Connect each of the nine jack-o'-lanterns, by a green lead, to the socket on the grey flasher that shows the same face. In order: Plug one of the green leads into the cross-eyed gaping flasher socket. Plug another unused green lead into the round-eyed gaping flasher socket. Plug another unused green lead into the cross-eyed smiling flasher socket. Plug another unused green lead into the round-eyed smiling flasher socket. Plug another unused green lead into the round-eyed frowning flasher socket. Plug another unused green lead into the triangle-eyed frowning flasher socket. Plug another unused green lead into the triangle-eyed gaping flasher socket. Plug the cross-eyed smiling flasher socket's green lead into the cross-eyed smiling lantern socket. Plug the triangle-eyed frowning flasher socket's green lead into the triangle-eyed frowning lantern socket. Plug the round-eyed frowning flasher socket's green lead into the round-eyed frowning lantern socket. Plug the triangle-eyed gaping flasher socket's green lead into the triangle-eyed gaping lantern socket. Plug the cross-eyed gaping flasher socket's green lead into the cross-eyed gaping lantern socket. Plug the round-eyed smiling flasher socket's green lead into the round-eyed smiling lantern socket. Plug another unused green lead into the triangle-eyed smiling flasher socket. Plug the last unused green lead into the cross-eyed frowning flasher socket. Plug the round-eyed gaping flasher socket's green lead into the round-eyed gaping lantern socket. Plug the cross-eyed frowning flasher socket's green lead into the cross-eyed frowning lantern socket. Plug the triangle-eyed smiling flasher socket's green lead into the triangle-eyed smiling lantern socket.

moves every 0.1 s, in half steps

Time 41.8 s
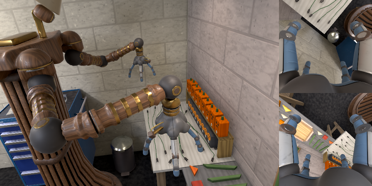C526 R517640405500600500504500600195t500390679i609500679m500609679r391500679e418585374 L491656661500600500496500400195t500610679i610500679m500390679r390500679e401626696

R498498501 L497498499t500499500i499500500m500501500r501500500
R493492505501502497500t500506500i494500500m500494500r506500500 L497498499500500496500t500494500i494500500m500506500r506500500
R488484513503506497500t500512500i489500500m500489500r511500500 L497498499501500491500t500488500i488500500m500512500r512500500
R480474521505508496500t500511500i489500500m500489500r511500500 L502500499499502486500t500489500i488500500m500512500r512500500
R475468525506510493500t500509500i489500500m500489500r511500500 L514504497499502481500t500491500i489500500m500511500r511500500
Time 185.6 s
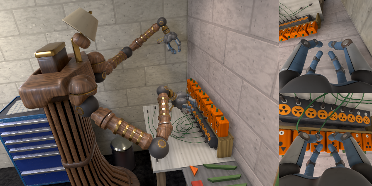C526 R575687564575562524521444580033t500473679i527500679m500526678r474500679e504678450 L574618692542590491451531581034t500527679i527500678m500473679r473500679e459614707

R436516566501464502500
R446524575500462500500e499506509
R455528581501462502500r499500500e505500513
R464530581501464502500e508500520
R467532584501464502500e510500526
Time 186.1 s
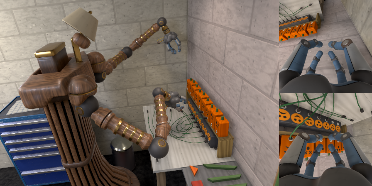C526 R561694586562563547493444583035t500473679i527500679m500527679r473500679e505679454 L574618692542590491451531581034t500527679i527500678m500473679r473500679e459614707

R471532585501462502500e513496532
R472534587501462502500e515492533
R474534586501462502500e519488536
R474532586501462502500e521484541
R474530586502462499500e522478545
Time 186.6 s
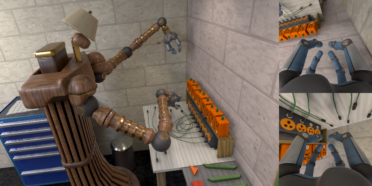C526 R553704611541564565466444576035t500473679i527500679m500527679r473500679e509677464 L574618692542590492451531581034t500527679i527500678m500473679r473500679e459614707

R475532588502462499500
R475534588501464502500
R476532585501464502500
R476534585500464500500
R480536584500464500500
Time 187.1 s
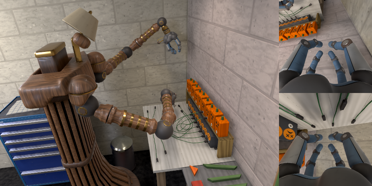C526 R545714637516564575442444560035t500473679i527500679m500527679r473500679e515670481 L574618692542590492451531581034t500527679i527500678m500473679r473500679e459614707

R481536577500468500500
R487534565500472500500
R490534551500476500500e494504571
R493530542502480499500e490510562
R495524530502488499500e490512549
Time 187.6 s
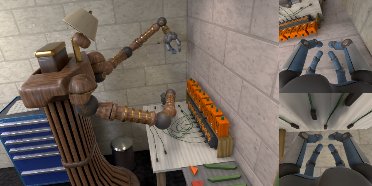C526 R541724654495565576429444543035t500473679i527500679m500527679r473500679e515669500 L574618692542590492451531581034t500527679i527500678m500473679r473500679e459614707

R497520519500494500500e491510536
hold
R498500501
hold
hold
hold
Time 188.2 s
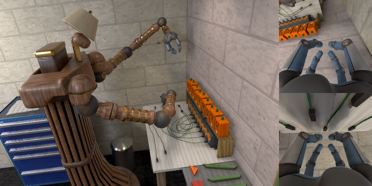C526 R541727657493565576428444541035t500473679i527500679m500527679r473500679e514670504 L574618692542590491451531581034t500527679i527500678m500473679r473500679e459614707

R496510501
R498524505
R497530508
R498528505
R498526501
